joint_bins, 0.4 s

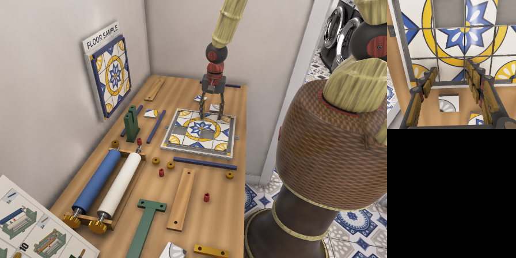R joints 8 24 42 99 0 16 72, 494 -64 43, -1 0 -100, 99 17 0, 62. Torso joints 369. Base. Camera 283 793 646, 25 -75 -62, -94 -34 3

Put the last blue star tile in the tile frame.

133 126 124 127 127 136 126 128 128 128 128 128
